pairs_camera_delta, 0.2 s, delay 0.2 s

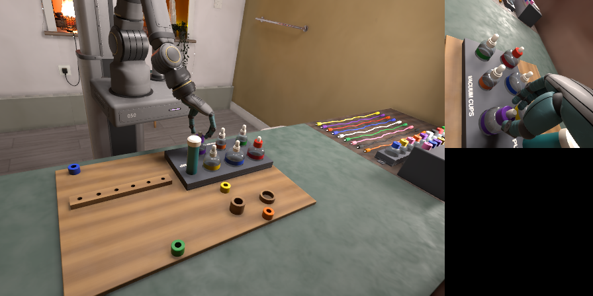R -64 -47 718, -14 85 51, 95 25 -16, 29, tips 13 19 105, 18 60 106, 3 60 106. Base. Camera 1177, 13 -85 -51

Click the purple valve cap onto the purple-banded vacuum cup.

position x=+0 y=-1 z=-1 grip=-14 thumb thumb_x=+0 thumb_y=+8 thumb_z=+0 index index_x=+0 index_y=-9 index_z=+0 middle middle_x=+0 middle_y=-7 middle_z=+0 | base forward=+0 left=+0 turn_left=+0.0
